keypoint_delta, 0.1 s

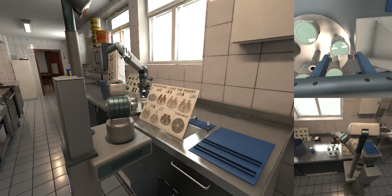R -31 278 1157, 4 98 -19, 63 -17 -75, 64. Base. Camera 429, -1 25 97, 100 3 0

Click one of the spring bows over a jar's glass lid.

R498512497505498493493501507 B500500500
